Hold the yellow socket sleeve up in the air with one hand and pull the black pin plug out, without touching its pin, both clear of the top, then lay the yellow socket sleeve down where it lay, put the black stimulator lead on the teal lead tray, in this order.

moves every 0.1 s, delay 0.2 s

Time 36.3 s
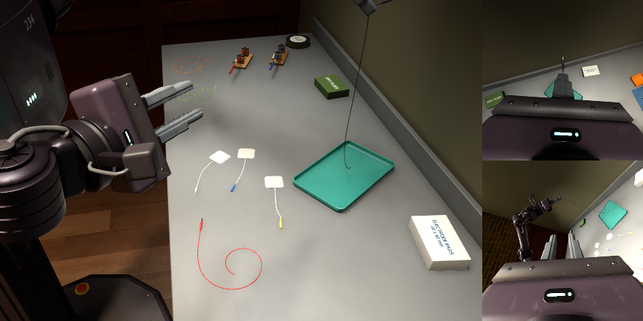C539 R484564359557510582528591469024e378594288 L558567441570570484478500402000e452530499

L501508502500500501500
L505518503501501502500
L507525503501502503500
L508528503500502504500
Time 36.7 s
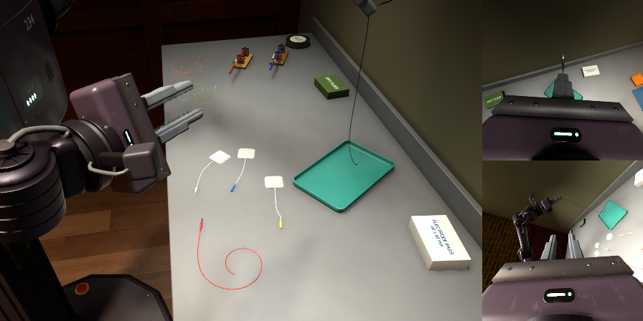C539 R484563359557510582528591469024e378594288 L559571441569571485478500403000e453532498

L508530504500502504500
L508529504501502504500e509510490
L507530503501502504500e509509489
L504532500501502504500
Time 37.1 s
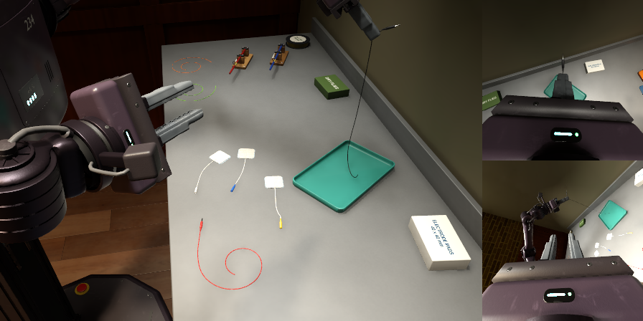C539 R484564359557510582528591469024e378594288 L563583442564575483475500403000e457537496

L499537497501502505500
L494540494502503505500
L490541492502503505500
L487541490502502506500
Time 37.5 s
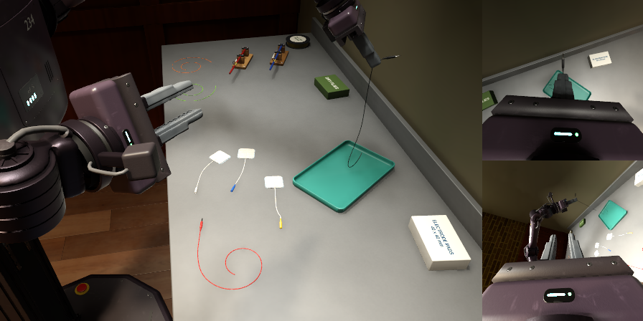C539 R484564359557510582528591469024e378594288 L564598441558580483472500404000e461543493

L486541487502503507500e508513487
L486540485502503507500e508512484
L484539485502503507500
L483538484503504508500
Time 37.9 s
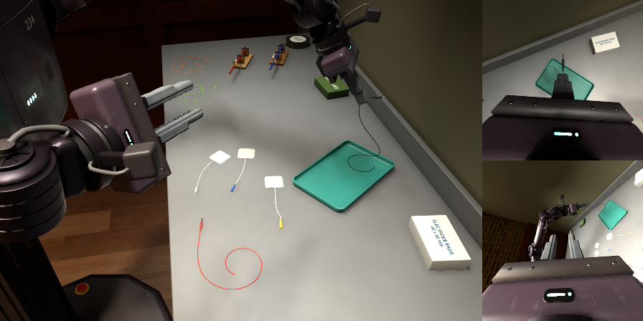C539 R484563359557510582528591469024e378594288 L559619434548586483467500406000e464548489

L483538484503504508500
L482538485503504509500
L481537486503504509500
L482535486504504509500
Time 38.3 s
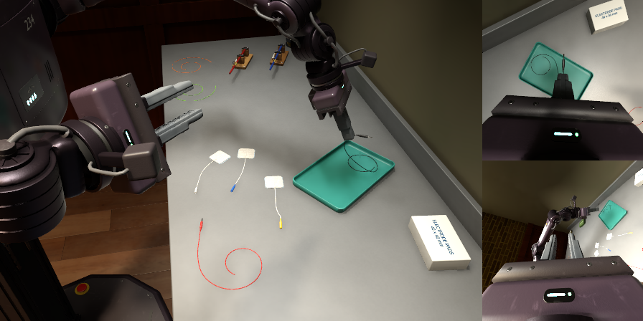C539 R484564359557510582528591469024e378594288 L552634428538591485462500407000e467556481

L485530489504504508500e504514470
L489525492503503506500e502512473
L493520495502502504500
L495516497501502504500
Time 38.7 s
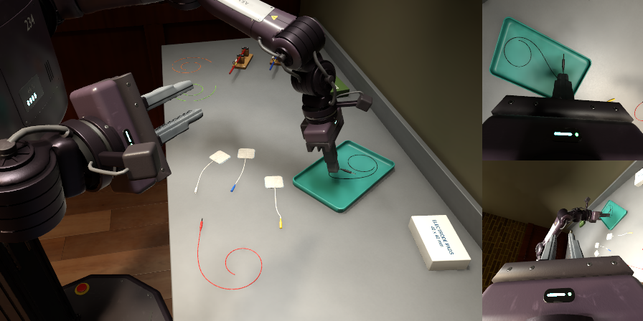C539 R484564359557510582528591469024e378595288 L545650422524596489456500410000e469562470

L497512499501502503500
L497511500501501502518
L498506500
L498501501
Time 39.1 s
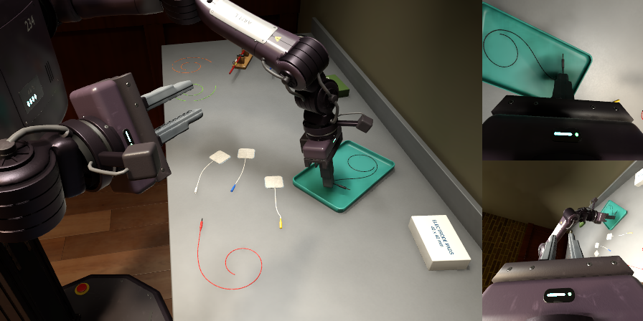C539 R484564359557510582528591469024e378595288 L544657420519598490454500411000e468566463

hold
L498499502500500500500
hold
hold
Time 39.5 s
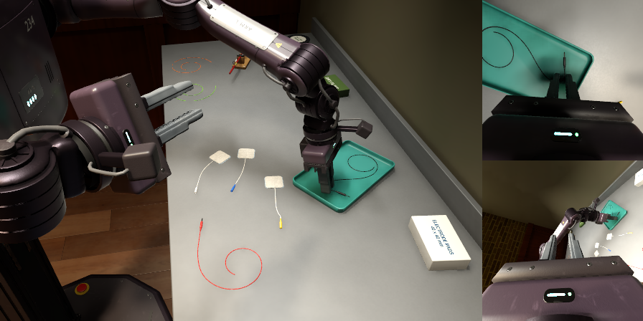C539 R484564359557510582528591469024e378595288 L544658420519598490454500411018e468567463

hold
L498490501
L498480501500500500532
L497469502
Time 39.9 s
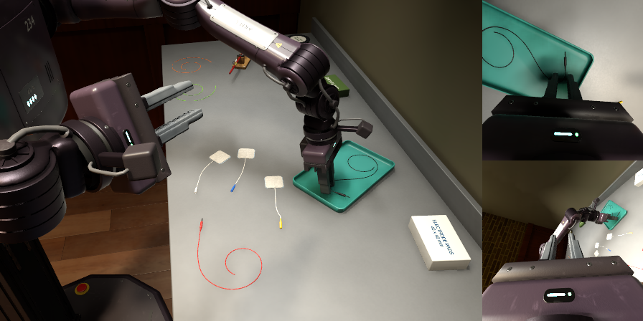C539 R484564359557510582528591469024e378595288 L544657420518598490454500411018e468566463

L495462503
L494457504
L493458504
L493467503e497480502
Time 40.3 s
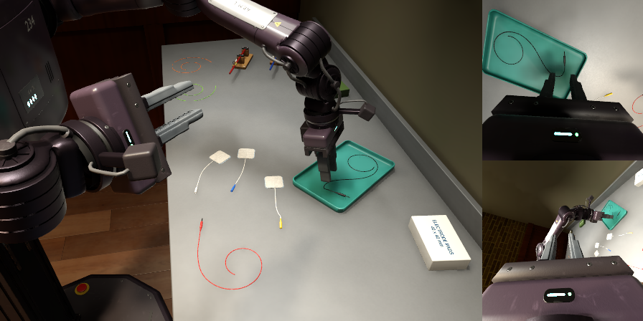C539 R484564359557510582528591469024e378595288 L543643421519598490454500411044e468557468

L495479503
L497489502
hold
hold
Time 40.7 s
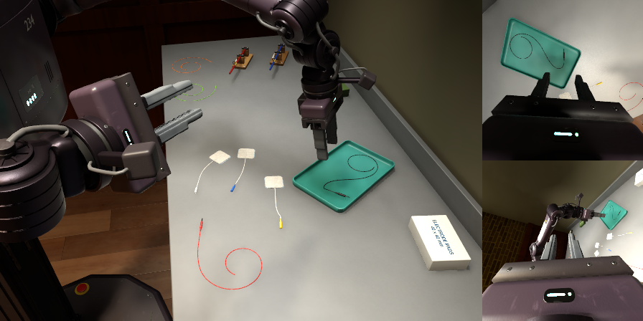C539 R484564359557510582528591469024e378594288 L542630422519598490454500411050e467550470

hold
R498499501
hold
hold
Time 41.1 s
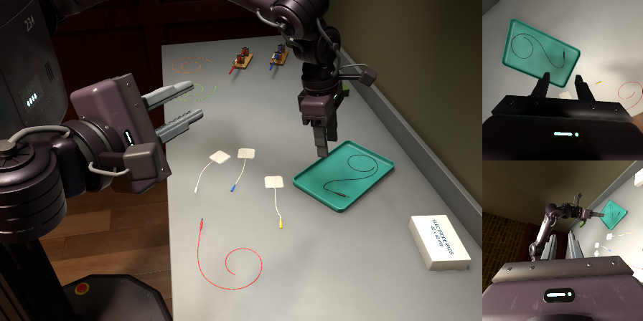C539 R484564359557510582528591469024e378594288 L542630422518598490454500411050e467550470

hold
hold
hold
hold
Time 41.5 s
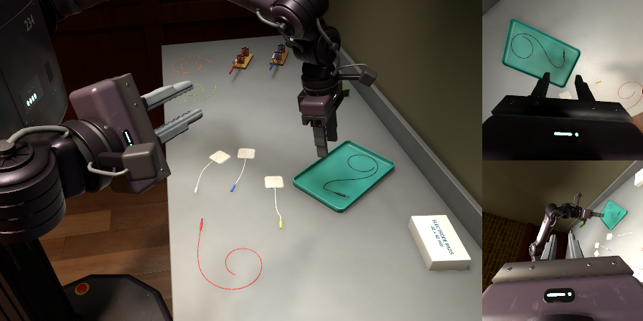C539 R484564359557510582528591469024e378594288 L542630422518598490454500411050e467550470

hold
hold
hold
hold
